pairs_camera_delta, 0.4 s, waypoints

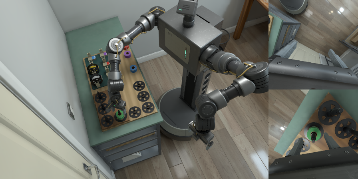R -105 151 1571, 9 60 80, -93 -23 28, 71. L 325 247 1148, 12 52 84, 60 64 -48, 110. Base. Camera 1500, -12 -53 -84

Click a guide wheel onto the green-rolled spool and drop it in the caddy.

R: position x=+22 y=-29 z=-29 rotation rx=-16.3 ry=-4.1 rz=-1.0 grip=-4 | L: position x=+0 y=-1 z=+0 rotation rx=-0.1 ry=+0.0 rz=+0.0 | base forward=+0 left=+0 turn_left=+0.0
